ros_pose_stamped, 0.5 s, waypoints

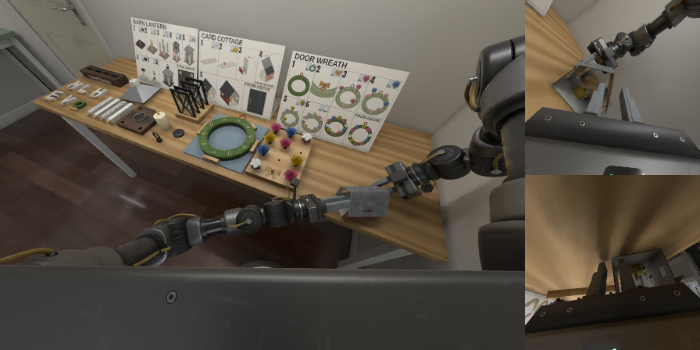R 418 -382 802, -3 62 -78, -100 -5 0, 21. L 351 -242 865, 14 -98 13, -70 -1 71, 27. Base. Camera 122 0 1349, 55 1 -83, 1 -100 0
right_pose: {position: {x: 0.4180, y: -0.3820, z: 0.8019}, orientation: {x: -0.686, y: 0.649, z: 0.237, w: 0.227}}
right_gripper: {position: 0.0214}
left_pose: {position: {x: 0.3509, y: -0.2421, z: 0.8648}, orientation: {x: 0.628, y: -0.202, z: 0.332, w: 0.675}}
left_gripper: {position: 0.0275}
base: {forward: 0.0000, left: 0.0000, turn_left: 0.000}

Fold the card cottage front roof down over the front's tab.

right_pose: {position: {x: 0.4080, y: -0.4187, z: 0.8555}, orientation: {x: -0.678, y: 0.680, z: 0.195, w: 0.199}}
right_gripper: {position: 0.0584}
left_pose: {position: {x: 0.3159, y: -0.1795, z: 0.9147}, orientation: {x: 0.625, y: -0.203, z: 0.330, w: 0.678}}
left_gripper: {position: 0.0899}
